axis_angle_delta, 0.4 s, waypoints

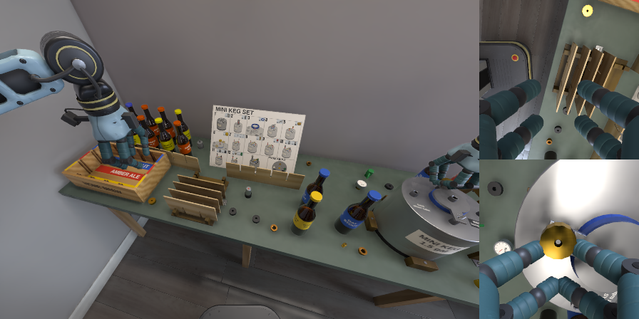R 455 -622 952, 0 1 -100, -100 1 0, 20, tips 18 -18 130, 19 17 131, -19 4 127, -19 -6 127. L 438 262 1072, 0 0 -100, 100 0 0, 30, tips 18 23 131, 19 -23 131, -19 -23 131, -19 23 131. Base. Head 0 45. Camera 135 -1 1370, 70 0 -71, 0 -100 0

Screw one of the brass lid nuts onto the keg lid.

right position: 0.7 -0.2 0.0; rotation: 0.00 0.00 -1.00 21.4; gripper: 0.0; thumb: 0.1 2.0 -0.9; index: -0.2 -3.1 -1.7; middle: 0.0 -1.8 -1.1; ring: 0.0 1.8 -1.1
left position: 0.0 0.0 0.0; rotation: -0.89 -0.44 0.05 0.1; gripper: 3.1; thumb: 0.0 0.0 0.0; index: 0.0 0.0 0.0; middle: 0.0 0.0 0.0; ring: 0.0 0.1 0.0
base: 0.0 0.0 0.0
